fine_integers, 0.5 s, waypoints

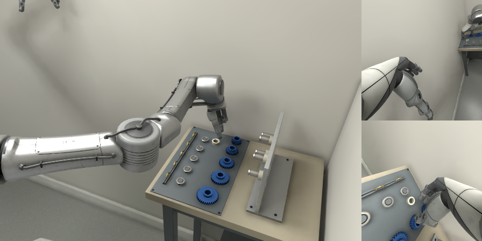R 843 -158 69, 9 -34 -94, 58 78 -23, 38, tips 14 23 134, 25 78 135, 6 78 135, -11 43 71. L 396 405 450, 0 0 -100, -100 0 0, 104, tips 9 10 133, 25 -112 135, 6 -113 135, -11 -113 131. Base. Camera 280 -862 758, 40 71 -58, 87 -49 0
84284,-15806,6926,8715,27855,-4448,3839,1416,2348,13362,2536,7817,13510,635,7797,13515,-1077,4338,7111,39609,40506,45026,22203,-22185,-6,10370,876,996,13308,2490,-11243,13486,646,-11258,13531,-1139,-11326,13128,0,0,0

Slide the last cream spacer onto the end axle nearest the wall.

84697,-14413,4062,11642,29237,30,3796,1427,2425,13363,2532,7812,13512,632,7799,13512,-1077,4323,7044,39643,40442,45023,22194,-22188,-16,10370,877,989,13310,2491,-11246,13485,646,-11256,13531,-1139,-11326,13128,21,6,7
